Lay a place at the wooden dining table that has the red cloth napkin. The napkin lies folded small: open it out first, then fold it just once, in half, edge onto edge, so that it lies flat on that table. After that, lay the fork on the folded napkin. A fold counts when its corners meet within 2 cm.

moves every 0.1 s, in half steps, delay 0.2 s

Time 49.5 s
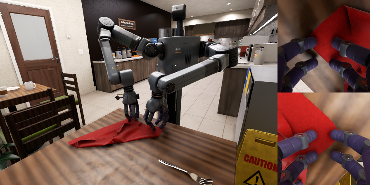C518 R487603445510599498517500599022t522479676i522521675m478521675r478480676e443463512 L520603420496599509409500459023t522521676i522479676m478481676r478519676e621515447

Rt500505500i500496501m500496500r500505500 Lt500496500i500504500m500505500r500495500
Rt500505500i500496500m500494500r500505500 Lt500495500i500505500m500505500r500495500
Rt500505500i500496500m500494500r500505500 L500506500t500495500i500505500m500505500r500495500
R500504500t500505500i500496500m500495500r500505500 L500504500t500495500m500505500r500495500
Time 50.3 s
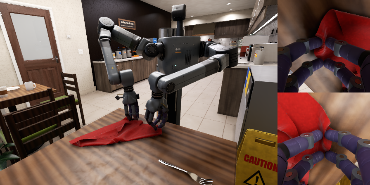C518 R487603445510599498517500599002t522490676i522511676m478510676r478492676e443463512 L519603420496599509409500459003t522510676i522488676m478492677r478509677e621515447

Rt500506500i500498500m500493499 L500506500t500495500i500505500
Rt500502499m500495499r500503499 Lt500494498i500508497m500510496r500490496
Rt500513493i500481491m500481490r500520490 Lt500482491i500525487m500527485r500473485
Rt500524486i500466481m500466479r500535479 L502506501t500472484i500539476m500541473r500459473
Rt500532481i500456472m500456470r500545469 Lt500469481i500544472m500545469r500455469
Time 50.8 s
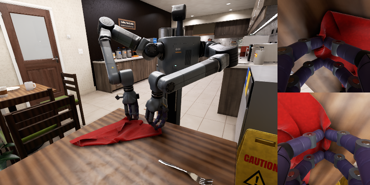C518 R487602445510600498517500599000t522492677i522511677m478508678r478493678e443463512 L519602420496600509409500459000t522508677i522489677m478493678r478508678e621515447

L500504500
Ri500456472r500543470
hold
L500506500
hold
L500504500
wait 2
R500496500 L500502500
R497486501 L500498500
R493484501500498500500 L500496500
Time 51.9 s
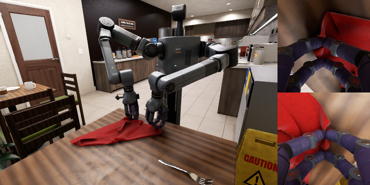C518 R487602445510599498517500599000t522493676i522511676m478507676r478495676e443463512 L519602420496599509409500459000t522507676i522489676m478494677r478506677e621515447

R486486502499494502500 L502494501
R469490505499486502500 L502492501
R450494507498480504500 L500492500
R443498508500480504500 L500492500498500499500t500472483i500541474m500541472r500459472
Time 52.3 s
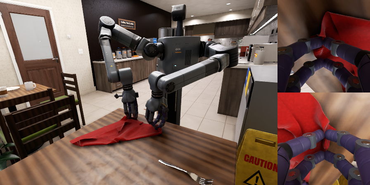C518 R485600445509600498515500599000t522493676i522511676m478507676r478495676e444461515 L519602420496599510409500459000t522507676i522489676m478494677r478506677e621515447

R443498508500480504500 L500494500t500477488i500534482m500534480r500466480
R445496507500478504500 L500494500498500499500t500483491i500525487m500526486r500474486
R444496506500478504500 L500494500496500498500t500484492i500523489m500524488r500476488
R443496508499478506500 L500492500496500498500
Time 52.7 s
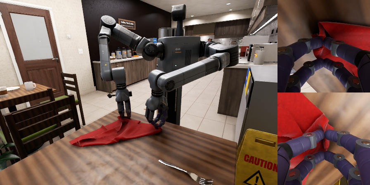C518 R473599447507600499500501600000t522493676i522511676m478507676r478495676e446459520 L519600420496600509409500459000t522507676i522489676m478494677r478506677e621514446

R443496508499478506500 L500494500495500497500
R445496507500478504500 L498494499495498497500
R445496507500478504500 L498494499493498496500
R450496507500482504500 L498492499493500496500
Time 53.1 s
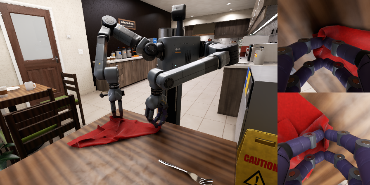C518 R461598448503600500482501598000t522493676i522511676m478507676r478495676e446459524 L519599420497600506409500459000t522507676i522489677m478493677r478507677e621512446

R460496505500486504500 L499494502495500497500
R479500506501492503500 L500496500496500498500
R495500502
hold
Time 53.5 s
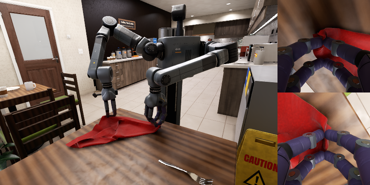C518 R450597450501600500469500595000t522493676i522511676m478507676r478495676e447459527 L519597420500600501409500458000t522507676i522489677m478493677r478507677e620510446

hold
hold
hold
hold
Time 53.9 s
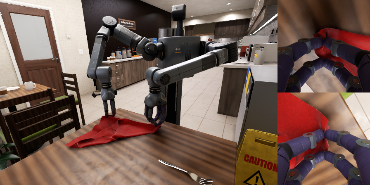C518 R449597450500600500468500595000t522493676i522511676m478507676r478495676e447459527 L519597420500600500409500458000t522507677i522489677m478493677r478507677e619509446

hold
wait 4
R499482497496500503500 L498482495497502501500
R497462496493502505500 L496462489495504502500
R498438495490504506500 L495438484493504505500
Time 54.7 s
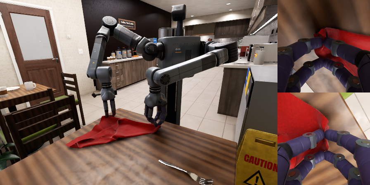C518 R449597450500600500468500595000t522493676i522511676m478507676r478495676e447459527 L519597420500600500409500458000t522507677i522489677m478493677r478507677e619509446

R498422495488506507500e534476561 L492422480490504506500
R497414492485506508500e530500584 L489412477488506507500
R495412491484506510500e522528596 L487412476488508507500
R495422493487506509500e513542587 L489420477490506506500
